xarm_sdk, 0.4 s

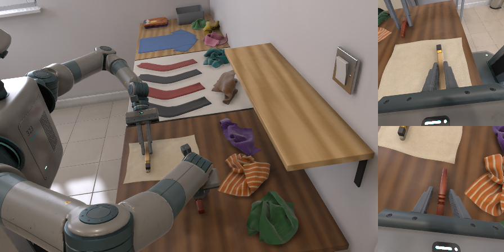R 572 -104 780, -3 50 -86, 100 5 0, 49. L 407 148 788, 2 -75 -66, -100 -3 0, 17. Base. Camera 564 -809 1528, 2 83 -56, 99 -10 -11
right.set_servo_cartesian([571.6, -104.2, 779.6, -180.0, -30.2, 93.1])
right.set_gripper_position(324)
left.set_servo_cartesian([407.2, 148.2, 787.7, 179.8, -48.9, -87.9])
left.set_gripper_position(113)
base.move(0.0, 0.0, 0.0)

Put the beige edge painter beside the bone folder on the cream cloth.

right.set_servo_cartesian([571.4, -104.8, 779.7, -180.0, -30.2, 93.1])
right.set_gripper_position(244)
left.set_servo_cartesian([407.1, 148.7, 787.8, 179.8, -48.9, -87.9])
left.set_gripper_position(213)
